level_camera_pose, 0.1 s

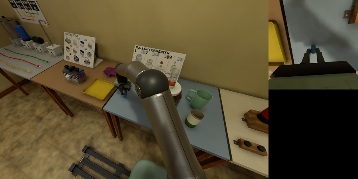R -79 596 530, -1 100 0, 95 1 -31, 20. Base. Camera 649, 0 72 69, 100 0 0
R480649382499600500595501469020 B500500500

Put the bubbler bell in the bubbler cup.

R482642381499600500596501474000
